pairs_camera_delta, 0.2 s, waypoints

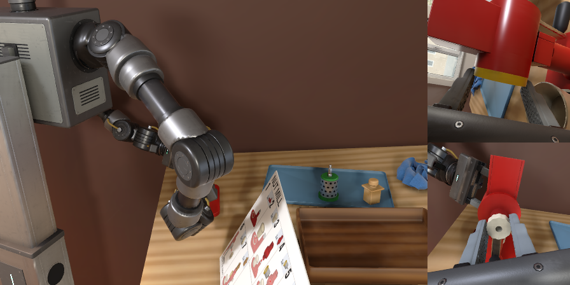R -49 110 1326, -1 -40 92, 91 -38 -16, 30. L -49 59 1445, 89 35 -31, -22 90 38, 64. Base. Camera 769, -4 -92 -40

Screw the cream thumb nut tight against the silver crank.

R: position x=+0 y=+2 z=+1 rotation rx=-1.0 ry=-11.0 rz=+26.8 grip=-9 | L: position x=+0 y=+0 z=+0 rotation rx=+0.2 ry=+0.1 rz=+0.0 grip=-10 | base forward=+0 left=+0 turn_left=+0.0
